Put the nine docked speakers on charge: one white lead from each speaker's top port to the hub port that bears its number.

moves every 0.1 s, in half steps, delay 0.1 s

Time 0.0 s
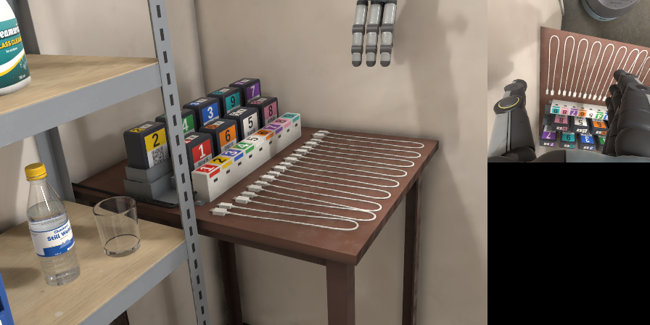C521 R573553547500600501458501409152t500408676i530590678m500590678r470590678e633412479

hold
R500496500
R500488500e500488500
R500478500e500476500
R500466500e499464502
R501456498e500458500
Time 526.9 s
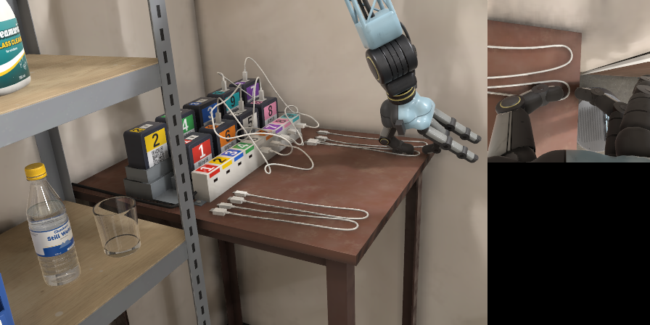C521 R594615540533589532585488448018t500479657i530623658m500520660r470625657e535444514

R461500458
R446500442
R436500426t500497502
R431502414
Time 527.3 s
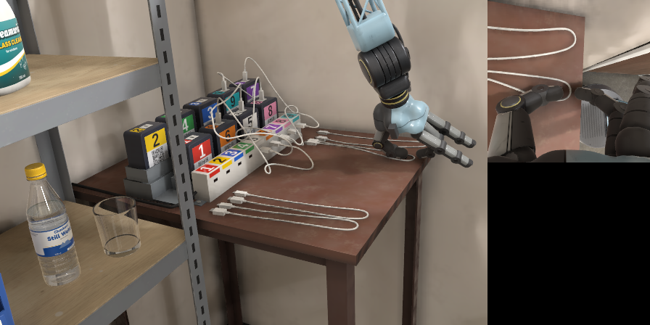C521 R586615531532589532584488448019t500478658i530623658m500520660r470625657e526444505

R433502406
R435502405
R437502402
R439502403
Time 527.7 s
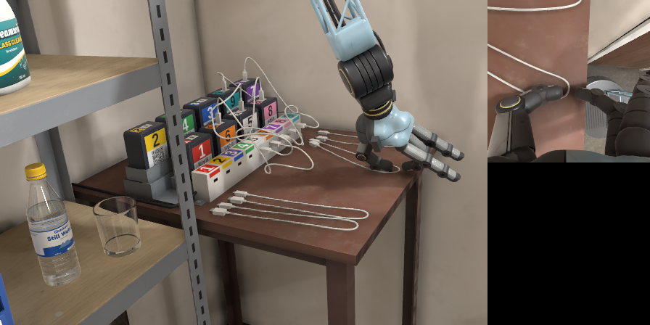C521 R575615515532589532585488448019t500478658i530623658m500520660r470625657e517444493

R437502402
R440502405
R443502409
R452502420
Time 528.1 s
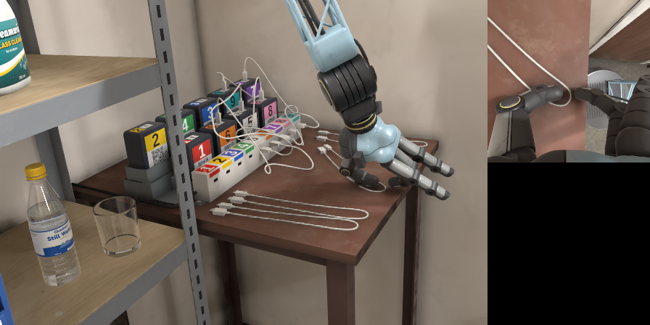C521 R561615494532589532585488448020t500477658i530623658m500520660r470625657e504443468

R463502439t500499501
R477502462
hold
hold
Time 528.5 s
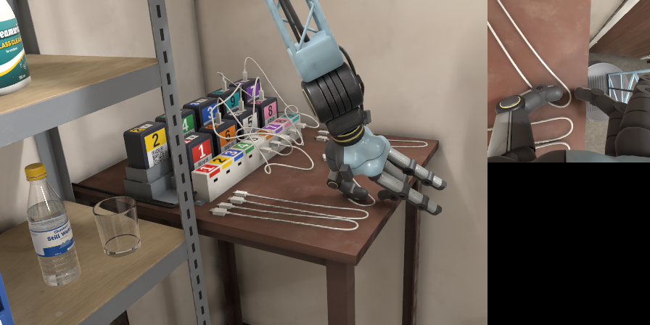C521 R554615483532589532585488448020t500477658i530623658m500520660r470625657e500443457

hold
R501472512e500474487
R500446527e504448487
R495440560t500501500e506440492
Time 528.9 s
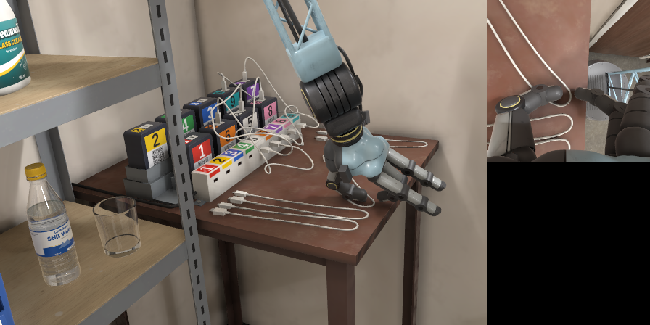C521 R554614483533589531585487448020t500477659i530623658m500520660r470625657e500442456

R489454584t500501499e507460499
R485466598498492499500
R485472593500482500500
R490476587501470498500
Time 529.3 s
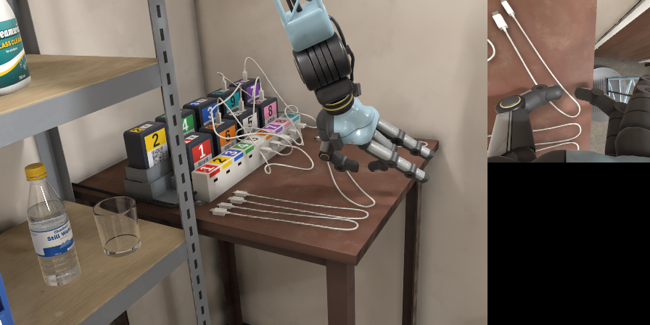C521 R552603500532589532586487451019t500478658i530623658m500520660r470625657e503430460

R490478582500464500500
R489478580500462500500
R489476580500462500500
R490478578500462500500
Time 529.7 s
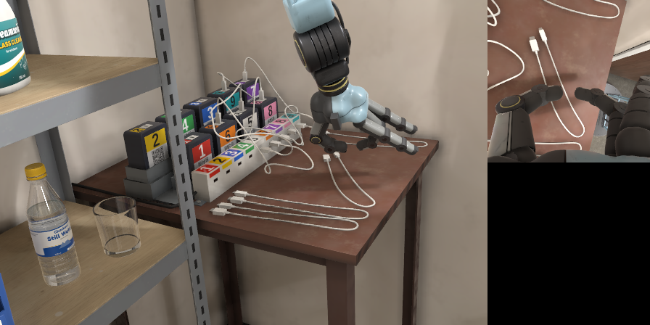C521 R550598517524589538595486474019t500478658i530623658m500520660r470625657e510425474

R488482577501462503500
R488504570501464503500
R489530557499466502500
R490546533500478500500e514544543
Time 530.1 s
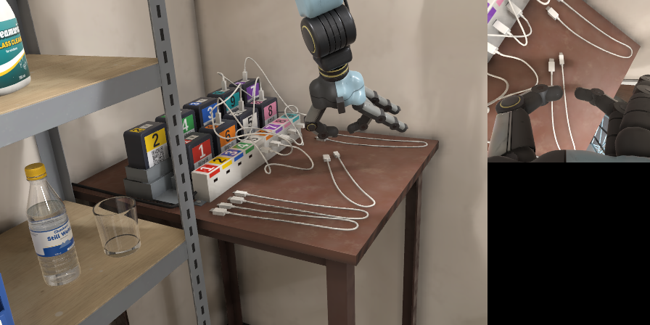C521 R548596531514589543599486496019t500478658i530623658m500520660r470625657e517422486

R494548513e499548520
R496530500e496532507
Re500514504
R502500501
